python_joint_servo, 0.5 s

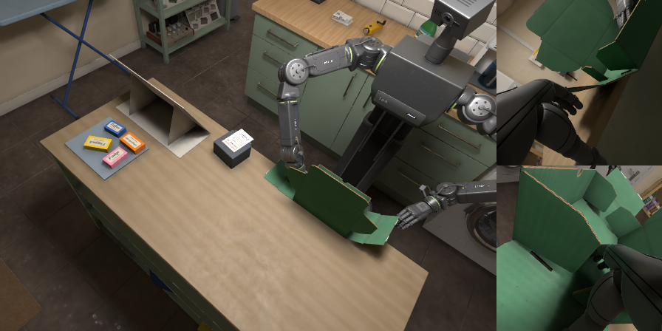R joints 84 34 -131 86 -33 23 91, 470 -113 840, 4 2 -100, -2 100 2, 81, tips 13 -29 92, 18 107 93, 3 109 92, -11 103 94, -24 99 77. L joints 43 82 -107 128 -62 -40 112, 358 254 892, 49 -8 -87, -74 49 -46, 66, tips 13 6 105, 17 -73 106, 4 -72 106, -11 -74 102, -23 -80 90. Torso joints 805. Base. Camera 1210 35 1918, -51 -30 -81, -63 77 12
right.servo_j([1.471, 0.601, -2.287, 1.498, -0.582, 0.406, 1.597])
right.gripper.move(0.081)
right.move_thumb(0.013, -0.029, 0.092)
right.move_index(0.018, 0.107, 0.093)
right.move_middle(0.003, 0.109, 0.092)
right.move_ring(-0.011, 0.103, 0.094)
right.move_little(-0.024, 0.099, 0.077)
left.servo_j([0.757, 1.432, -1.863, 2.226, -1.091, -0.701, 1.950])
left.gripper.move(0.066)
left.move_thumb(0.013, 0.006, 0.105)
left.move_index(0.017, -0.073, 0.106)
left.move_middle(0.004, -0.072, 0.106)
left.move_ring(-0.011, -0.074, 0.102)
left.move_little(-0.023, -0.080, 0.090)
torso.move(0.805)
base.move(0.000, 0.000, 0.000)

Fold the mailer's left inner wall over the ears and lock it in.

right.servo_j([1.433, 0.595, -2.263, 1.455, -0.569, 0.436, 1.578])
right.move_thumb(0.013, -0.028, 0.093)
right.move_index(0.018, 0.107, 0.092)
right.move_middle(0.003, 0.107, 0.093)
right.move_ring(-0.011, 0.102, 0.094)
right.move_little(-0.024, 0.100, 0.076)
left.servo_j([0.793, 1.334, -1.831, 2.379, -0.946, -0.796, 1.832])
left.gripper.move(0.048)
left.move_thumb(0.013, -0.010, 0.105)
left.move_index(0.017, -0.066, 0.104)
left.move_middle(0.004, -0.068, 0.105)
left.move_ring(-0.011, -0.071, 0.102)
left.move_little(-0.024, -0.072, 0.092)
